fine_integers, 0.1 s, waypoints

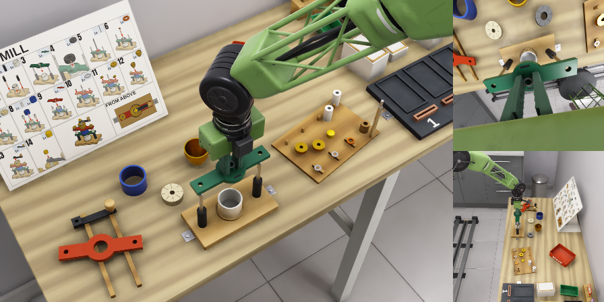R 896 112 163, 0 0 -100, -46 -89 0, 17. Base. Camera 576 704 1099, 30 -53 -79, -87 -50 1
89602,11238,16259,-30511,7403,-19,1693,0,0,0

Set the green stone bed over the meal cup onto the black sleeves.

89605,11234,15859,-30506,7374,-41,972,6,4,-1
